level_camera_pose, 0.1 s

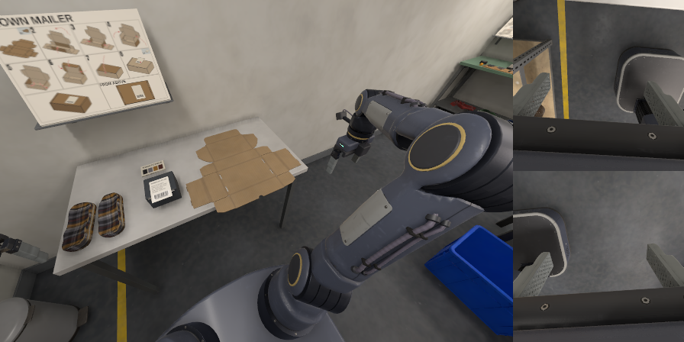R 306 448 439, 0 100 0, 90 0 45, 110. L -555 441 102, 0 100 0, 90 0 45, 110. Base. Camera 664, 0 74 67, 100 0 0
R577612360500600500590500545110 L361610275500600500590500545110 B500500500

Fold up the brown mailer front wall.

L362610276500600500590500545110 B511447501
